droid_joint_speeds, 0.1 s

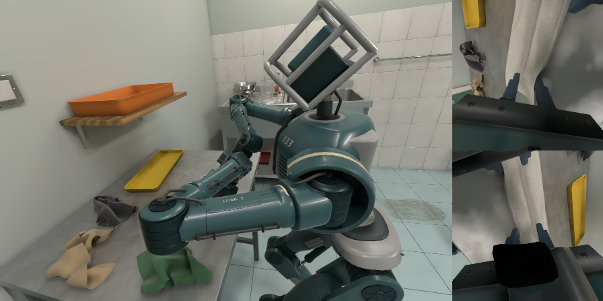R joints 102 22 -100 137 57 -96 27, 373 -49 883, 64 -1 -77, 77 -3 64, 36. L joints 93 29 -98 137 48 -96 17, 393 70 863, 65 0 -76, -76 1 -65, 32. Torso joints 271. Base. Camera 121 606 1330, 28 -86 -42, -96 -26 -10

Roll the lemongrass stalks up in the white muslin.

[-0.03, 0.06, 0.18, -0.11, 0.25, 0.02, 0.11, 0.67, 0.05, -0.02, 0.09, 0.07, 0.12, -0.09, 0.03, 0.71, 0.000, 0.000, 0.000, 0.00]
